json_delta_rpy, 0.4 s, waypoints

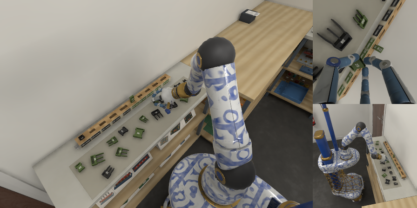R 544 -146 81, 71 30 -64, 66 5 75, 23, tips 0 -24 146, 4 2 144, -24 15 148. Base. Camera 101 283 793, 45 -45 -77, -73 -69 -2

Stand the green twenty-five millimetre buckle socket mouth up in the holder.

{"arm": {"position": {"x": 48.5, "y": -32.5, "z": 10.1}, "rotation": {"roll": 28.4, "pitch": -2.5, "yaw": -25.7}, "grip": 0.06, "thumb": {"thumb_x": 0.0, "thumb_y": 5.5, "thumb_z": -1.2}, "index": {"index_x": -0.2, "index_y": -0.1, "index_z": -0.1}, "middle": {"middle_x": 5.5, "middle_y": -6.1, "middle_z": -2.2}}, "base": {"forward": 0.3, "left": 0.0, "turn_left": 0.0}}
